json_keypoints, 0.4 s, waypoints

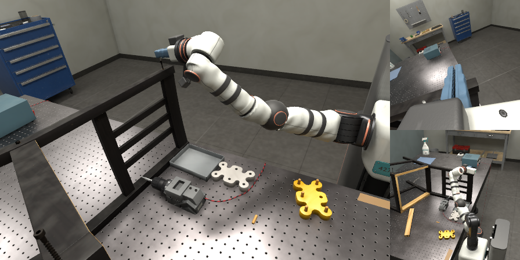R 260 -703 380, -22 -95 -21, -97 22 0, 3. Camera 876 -181 627, -68 -47 -56, -51 86 -10
{"arm": {"points": [286.8, -588.2, 405.6, 271.5, -705.1, 380.4, 249.3, -700.0, 380.4]}}

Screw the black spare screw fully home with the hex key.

{"arm": {"points": [254.9, -584.8, 403.1, 268.4, -701.8, 378.1, 248.4, -702.2, 377.4]}}
